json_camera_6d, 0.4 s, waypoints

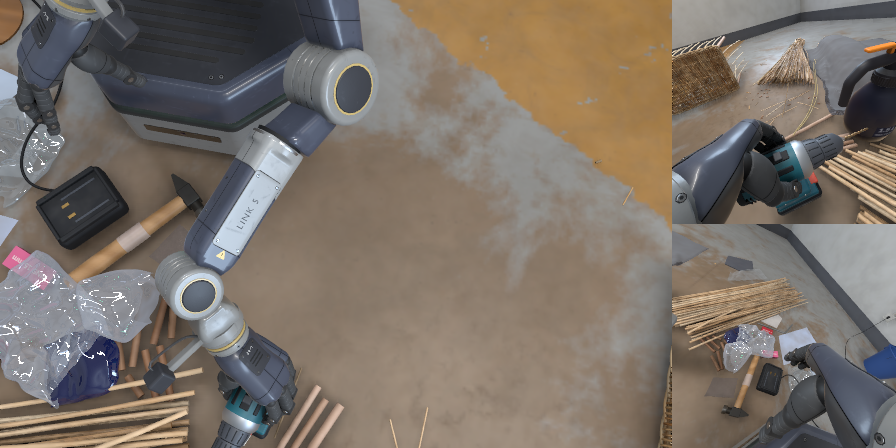R -295 -149 699, 10 33 94, -88 48 -8, 96, tips 15 -12 123, 21 106 124, 4 106 125, -13 107 122, -28 104 102. L -123 258 821, -20 61 77, -89 -45 12, 47, tips 16 -13 125, 21 -76 125, 4 -74 126, -12 -72 122, -28 -73 109. Camera 1038, 0 -27 -96
{"right": {"position": [-0.295, -0.149, 0.699], "rotation": [0.474, 0.816, -0.332, -0.875, 0.478, -0.075], "gripper": 0.096, "thumb": [0.015, -0.012, 0.123], "index": [0.021, 0.106, 0.124], "middle": [0.004, 0.106, 0.125], "ring": [-0.013, 0.107, 0.122], "little": [-0.028, 0.104, 0.102]}, "left": {"position": [-0.123, 0.258, 0.821], "rotation": [-0.415, 0.659, -0.627, -0.887, -0.446, 0.118], "gripper": 0.047, "thumb": [0.016, -0.013, 0.125], "index": [0.021, -0.076, 0.125], "middle": [0.004, -0.074, 0.126], "ring": [-0.012, -0.072, 0.122], "little": [-0.028, -0.073, 0.109]}}

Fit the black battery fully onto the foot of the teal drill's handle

{"right": {"position": [-0.295, -0.149, 0.699], "rotation": [0.474, 0.816, -0.332, -0.875, 0.478, -0.075], "gripper": 0.096, "thumb": [0.015, -0.012, 0.123], "index": [0.021, 0.106, 0.124], "middle": [0.004, 0.106, 0.125], "ring": [-0.013, 0.107, 0.122], "little": [-0.028, 0.104, 0.102]}, "left": {"position": [-0.139, 0.276, 0.836], "rotation": [-0.407, 0.663, -0.628, -0.891, -0.439, 0.115], "gripper": 0.032, "thumb": [0.017, -0.047, 0.116], "index": [0.021, -0.058, 0.121], "middle": [0.005, -0.066, 0.123], "ring": [-0.011, -0.068, 0.121], "little": [-0.027, -0.071, 0.109]}}
